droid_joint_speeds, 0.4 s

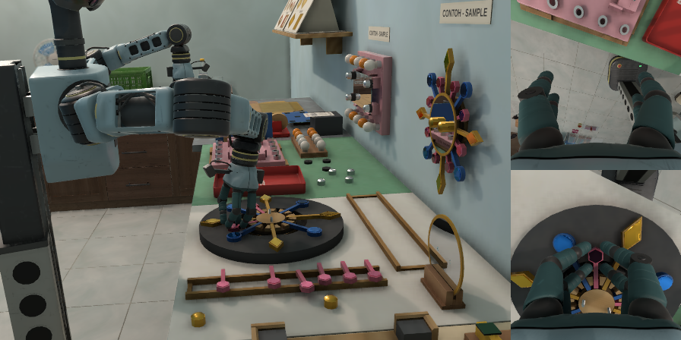R joints 104 58 -117 121 -80 81 143, 349 -216 48, -24 -3 -97, -10 99 0, 11, tips 19 -14 131, 19 14 131, -19 14 131, -19 -13 131. L joints 153 84 -133 112 103 -106 118, 383 395 227, 0 0 -100, 0 -100 0, 112, tips 19 66 131, 19 -66 131, -19 -66 131, -19 66 131. Torso joints 710. Base. Camera 53 -1240 488, 31 90 -29, 94 -34 -4

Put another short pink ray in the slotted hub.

[0.10, 0.08, 0.07, 0.03, 0.13, 0.15, 0.01, 0.85, 0.000, -0.007, 0.000, 0.000, 0.008, 0.000, 0.000, 0.006, -0.001, 0.000, -0.007, 0.000, 0.00, 0.00, 0.00, 0.00, 0.00, 0.00, 0.00, 0.00, 0.000, 0.000, 0.000, 0.000, 0.000, 0.000, 0.000, 0.000, 0.000, 0.000, 0.000, 0.000, 0.000, 0.000, 0.000, 0.000]
